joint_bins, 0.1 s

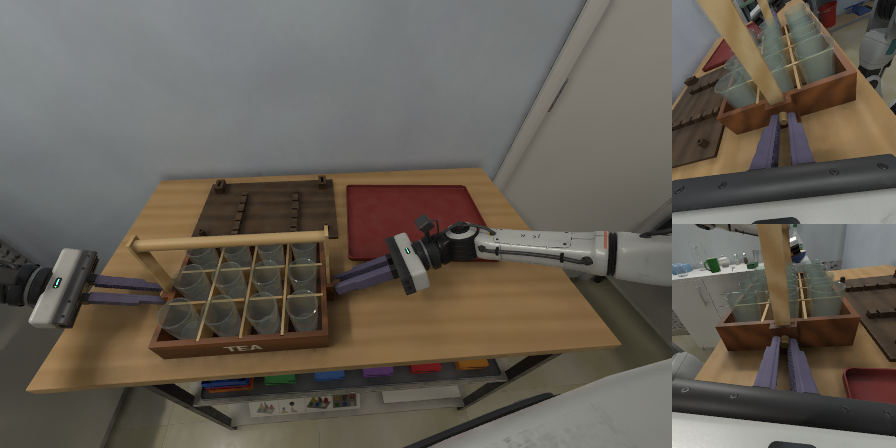R joints 50 62 -85 94 -22 42 -94, 431 -123 34, 13 93 -35, 94 -22 -25, 14. L joints 58 47 -71 52 -44 82 -122, 514 235 36, -6 -86 -51, -95 21 -25, 14. Torso joints 371. Base. Head -17 46. Camera 147 -24 521, 67 -21 -72, -30 -96 0

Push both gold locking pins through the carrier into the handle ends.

128 128 128 128 128 128 128 67 128 128 128 128 128 128 128 67 128 128 128 128 128 128
